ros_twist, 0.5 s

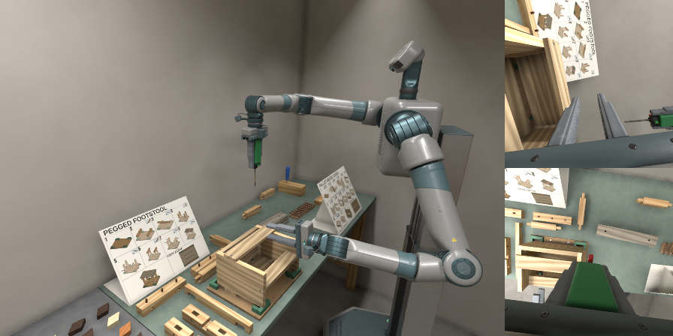R 644 138 451, 0 -1 -100, -35 -94 1, 42. L 514 357 260, 94 -32 -11, 10 -4 99, 34. Base. Camera 304 1309 823, 27 -91 -31, -96 -29 1

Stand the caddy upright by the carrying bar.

right_twist: {linear: {x: 0.000, y: 0.001, z: 0.000}, angular: {x: 0.00, y: 0.00, z: 0.00}}
right_gripper: {position: 0.032}
left_twist: {linear: {x: 0.001, y: 0.001, z: -0.001}, angular: {x: 0.05, y: -0.02, z: -0.02}}
left_gripper: {position: 0.053}
cmd_vel: {linear: {x: 0.000, y: 0.000}, angular: {z: 0.000}}
